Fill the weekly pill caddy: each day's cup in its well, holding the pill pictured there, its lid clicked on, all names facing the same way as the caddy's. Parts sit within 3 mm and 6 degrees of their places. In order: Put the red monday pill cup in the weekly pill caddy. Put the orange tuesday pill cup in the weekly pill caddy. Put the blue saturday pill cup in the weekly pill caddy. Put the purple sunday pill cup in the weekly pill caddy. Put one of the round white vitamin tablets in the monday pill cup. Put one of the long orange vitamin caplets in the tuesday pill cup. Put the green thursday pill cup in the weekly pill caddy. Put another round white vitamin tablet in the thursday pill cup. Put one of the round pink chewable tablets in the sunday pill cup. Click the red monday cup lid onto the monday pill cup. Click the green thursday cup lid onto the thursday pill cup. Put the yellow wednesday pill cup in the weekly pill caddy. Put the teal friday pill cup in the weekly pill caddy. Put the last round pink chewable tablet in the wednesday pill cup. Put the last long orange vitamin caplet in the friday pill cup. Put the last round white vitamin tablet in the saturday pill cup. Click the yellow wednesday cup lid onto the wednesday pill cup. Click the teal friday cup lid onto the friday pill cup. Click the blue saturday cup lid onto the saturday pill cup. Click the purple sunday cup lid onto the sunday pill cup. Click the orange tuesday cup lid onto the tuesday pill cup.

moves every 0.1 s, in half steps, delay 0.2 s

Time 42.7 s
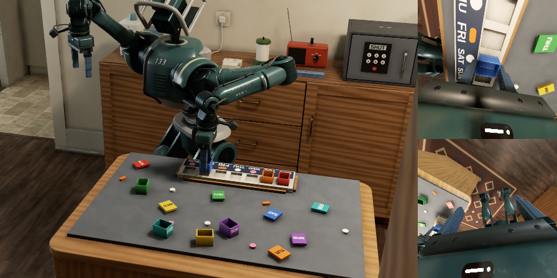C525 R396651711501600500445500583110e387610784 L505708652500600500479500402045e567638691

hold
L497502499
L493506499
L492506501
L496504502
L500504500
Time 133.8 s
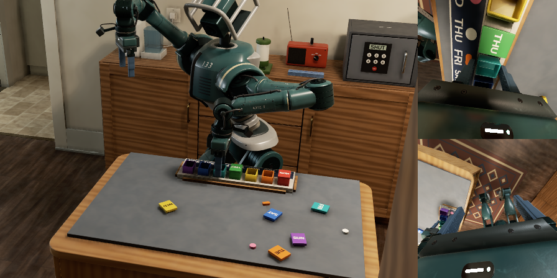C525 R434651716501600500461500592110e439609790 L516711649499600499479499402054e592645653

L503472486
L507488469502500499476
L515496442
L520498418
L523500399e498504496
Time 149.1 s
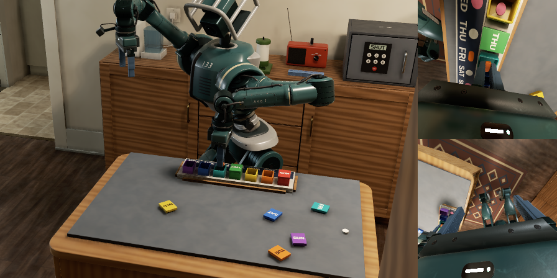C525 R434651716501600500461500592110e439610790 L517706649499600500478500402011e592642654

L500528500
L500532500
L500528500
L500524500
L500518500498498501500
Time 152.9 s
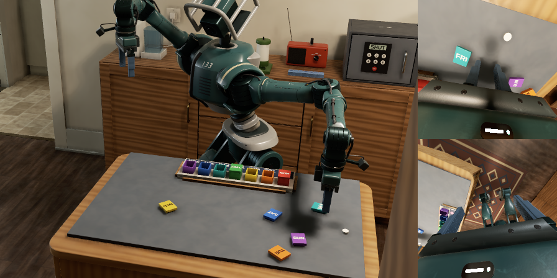C525 R434651716501600500461500592110e439610790 L596708584499600501479501402030e597649658

L534530466
L516516480
L503506492
hold
hold
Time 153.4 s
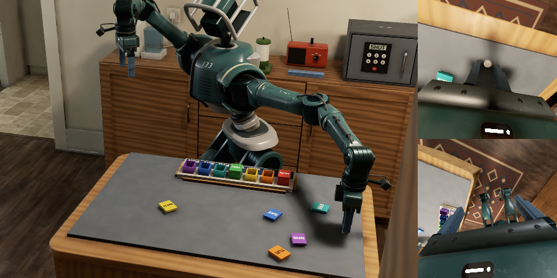C525 R434651716501600500461500592110e439610790 L604715576499600501478501402030e589655649

L498508501
L498516501502502499500
L500516500
L499514498
hold
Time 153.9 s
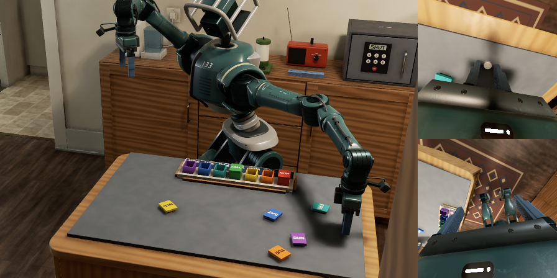C525 R434651716501600500461500592110e439610790 L604717576500600502478502403030e589656648

hold
L498500501
L498500501500500500484
L500500500
hold
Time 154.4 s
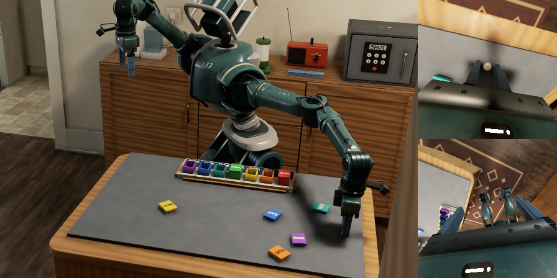C525 R434651716501600500461500592110e439610790 L604718576500600502478501403030e589656648

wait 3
L500500500500500500497
hold
hold
L500488500
L498472501
L489454509
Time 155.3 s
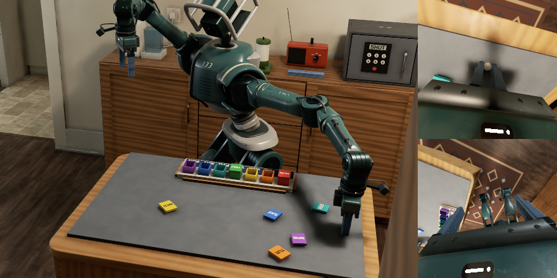C525 R434651716501600500461500592110e439610790 L604717576500600502478501403017e589656648

L476442521
L453440537
L431448553
L413466567
L403484573
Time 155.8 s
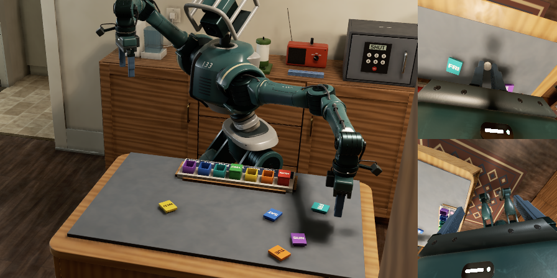C525 R434651716501600500461500592110e439610790 L594703583500600501478501403017e596647658

L399494575
L398500577501498502500
L398502577
L396502578e506494515
L395500576e502498504
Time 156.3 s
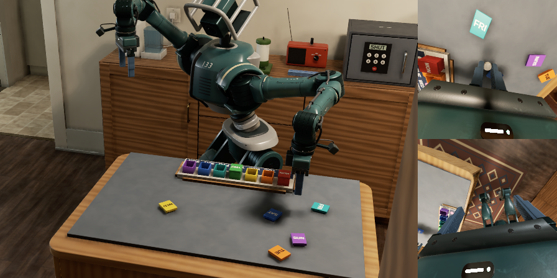C525 R434651717501600500461500592110e439610790 L567701604500600501478501402017e603641670

L397502575e498498496
L398502577e492498486
L396502578e485498474
L395500576e478500462
L396500574e470506448
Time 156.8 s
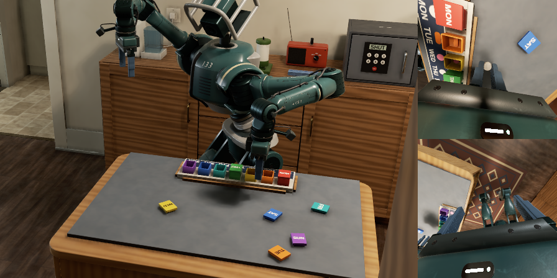C525 R434651717501600500461500592110e439609790 L540701625500600500478500402017e601640668

L395502576e458510435
L404502572501500502500e450514432
L434502549e459516448
L465504525e474512470
L479506513
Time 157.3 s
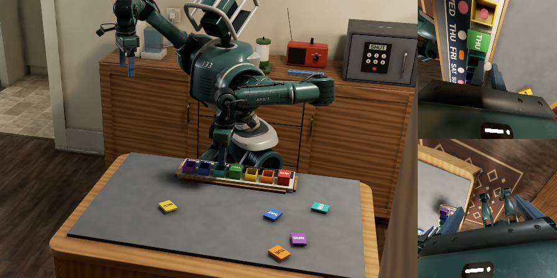C525 R434651716501600500461500592110e439609790 L515701644500600500478500402017e590643652

L481506512
L482504514
L482504514
L483504511e485490489
L485504511501498502500e480448504
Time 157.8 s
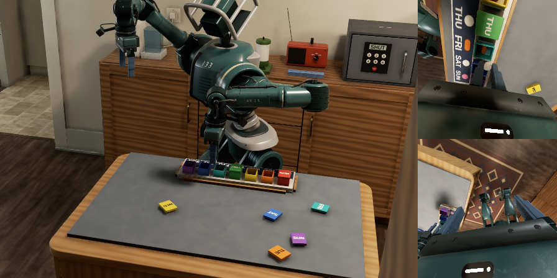C525 R434651717501600500461500592110e439609790 L510702648499600501478500402017e586645648

L482506514e469412513
L477512518500500500500e452396514
L475516519500502500500e440396516
L483510511e458436513
Le483476507
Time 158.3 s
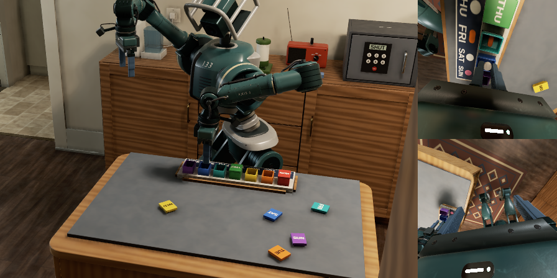C525 R434651716501600500461500592110e439609790 L505705652499600501479501402017e576623650

hold
hold
hold
L502504499
L502508499499500498500
L502510499e489492500
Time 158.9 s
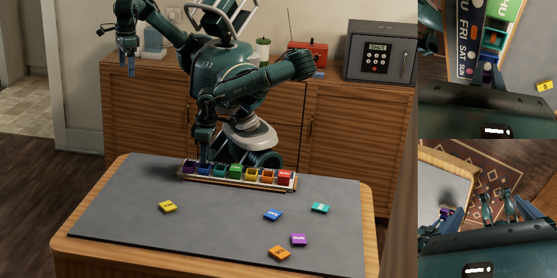C525 R434651716501600500461500592110e439609790 L504705652499600501479501402017e574620651

L500510500e488486503
L500510500e488488503
L500512500e489490500
L500512500e489490500
L500510500e487488501
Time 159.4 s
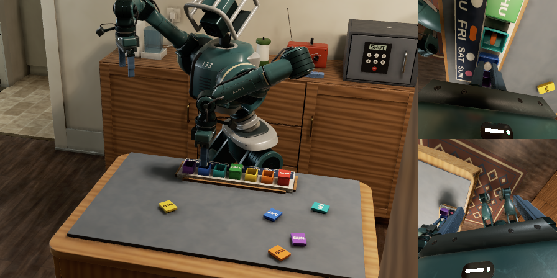C525 R434651717501600500461500592110e439610790 L504708652500600500479500402017e571618651

L500510500e488488503
L500512500e487490501
L500512500e486490502
L500510500e486488502
L500510500e486488502
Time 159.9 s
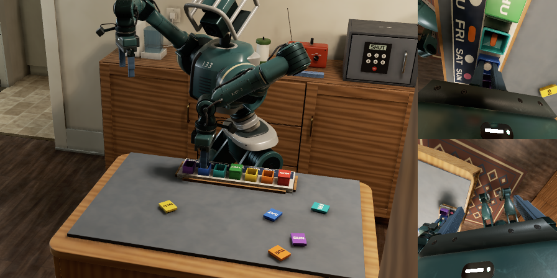C525 R434651716501600500461500592110e439610790 L504711652500600501479500402017e567615651

L498510501e484488502
L498506501
L500502500
hold
hold
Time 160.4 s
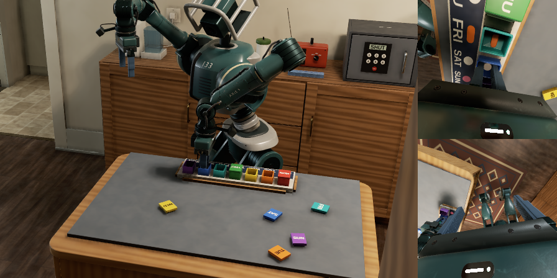C525 R434651716501600500461500592110e439610790 L504714652500600501479500402017e564613652

L500500500500500500504
hold
L500500500500500500496
hold
hold
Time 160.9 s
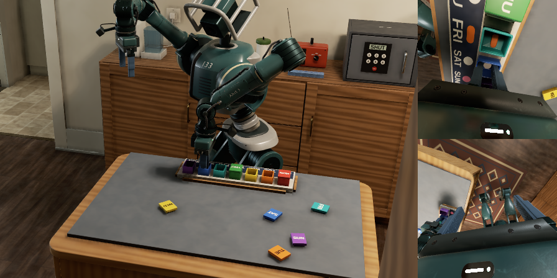C525 R434651716501600500461500592110e439610790 L504714652500600500479500402016e564613652

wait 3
L500488500
L500474500
L500464500
L499464498500498500500
L495476487500494500500
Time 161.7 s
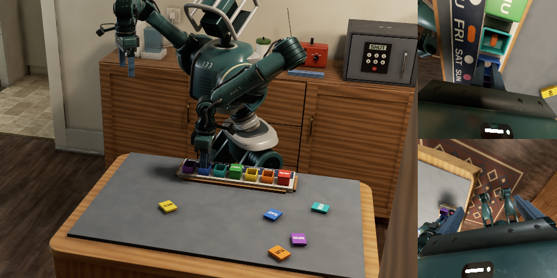C525 R434651716501600500461500592110e439610790 L504710652499600500479500402014e567611654

L486490471500488500540
L471498445500476500540
L459500422500464500540e452502472
L449500404502456499535e424486478
L443500394500452500500e405478485
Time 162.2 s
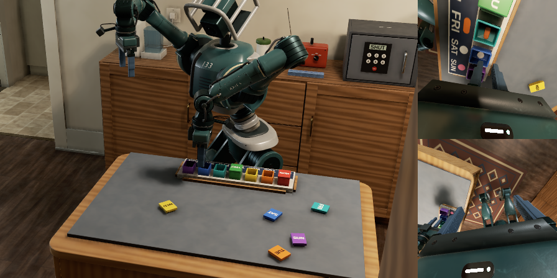C525 R434651717501600500461500592110e439610790 L499705643499600500493500400030e562612651

L440504388498450501500e396488485
L440508388499450503500e394502484
L444520398501454502500e398516480
L452530410500460500500e406528478
L466532434498472501500e430530484
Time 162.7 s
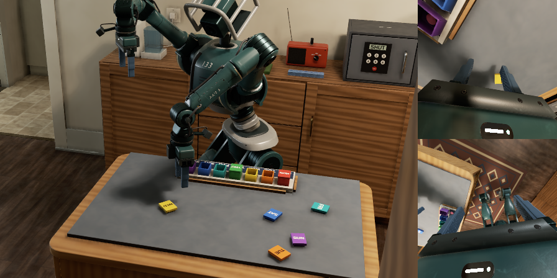C525 R434651716501600500461500592110e439609790 L484707614500600501538501407060e535611647

L479524461498484501500e458522492
L490512482498492501500
L498504494
hold
hold
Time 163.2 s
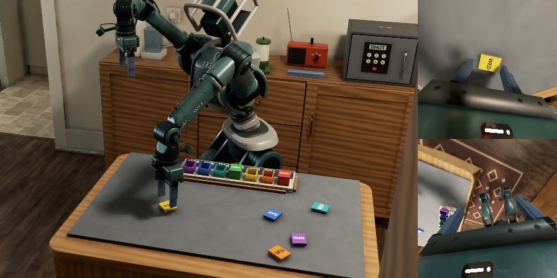C525 R434651716501600500461500592110e439610790 L478713601500600500555500416060e523616644

L504508498
L507516495
L507520495
L501520497
L498516501
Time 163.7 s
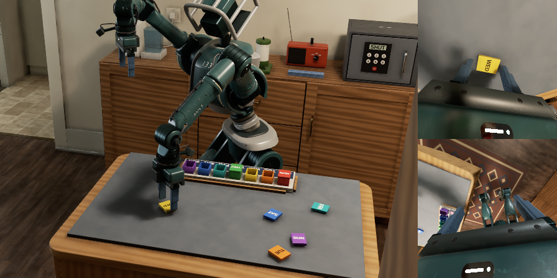C525 R434651716501600500461500592110e439610790 L479716600500600500555500416060e524618643

L500510500
hold
L500502500
L500500500500500500479
L500500500
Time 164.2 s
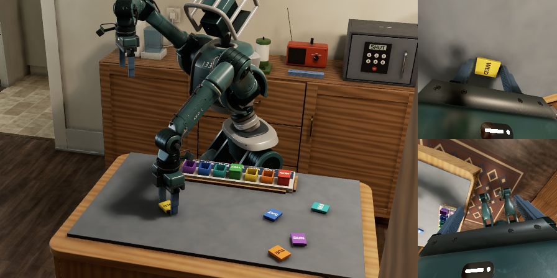C525 R434651716501600500461500592110e439610790 L479718600500600500555500416060e523619642

hold
hold
hold
hold
L500488500500500500490
L503472501
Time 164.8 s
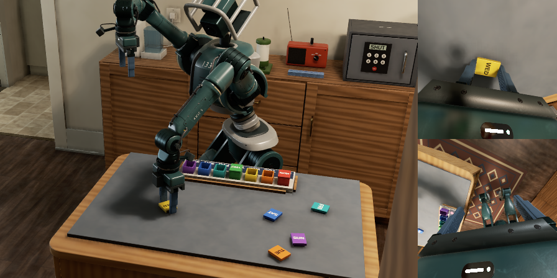C525 R434651716501600500461500592110e439610790 L479718600500600500555500416047e523619642

L512454508500504500500
L525440518500508500500e544466518
L547436530499516498500e576464522
L569442545499524498500
L584460556500530500500
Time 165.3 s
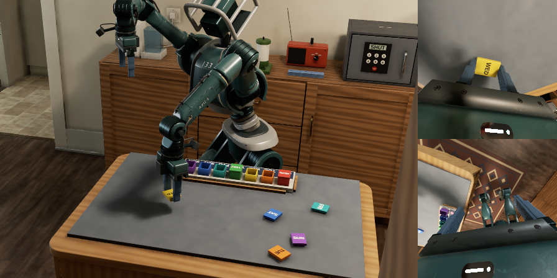C525 R434651716501600500461500592110e439610790 L484705604500600500549500413047e534612646

L593474563500532500500
L596490564502534499500
L596498564501534497500e602496546
L596502564501534497500e603506550
L599502567501534497500e618524555
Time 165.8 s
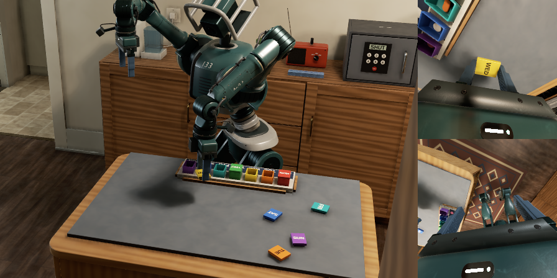C525 R434651716501600500461500592110e439610790 L508699620499600500521500402047e562605658

L597502566499534498500e627548560
L594506565500534500500e625566567
L587516559502530499500e608574566
L577526550501528497500e586576562
L555528538501520497500e558564545
